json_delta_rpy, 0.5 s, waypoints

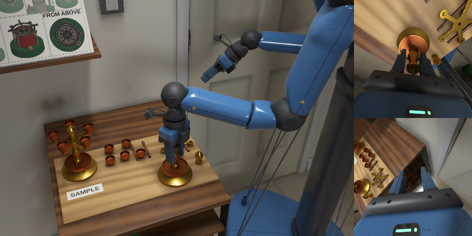R 372 -200 158, 71 4 -71, -16 -96 -21, 42. L 463 202 96, 0 0 -100, -55 -83 0, 36. Base. Camera 391 1034 845, 6 -81 -59, -100 -8 0

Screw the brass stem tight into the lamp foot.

{"left": {"position": {"x": 0.1, "y": 0.2, "z": -0.2}, "rotation": {"roll": 0.2, "pitch": 0.0, "yaw": -3.0}, "grip": 0.00}, "base": {"forward": 0.0, "left": 0.1, "turn_left": 0.0}}
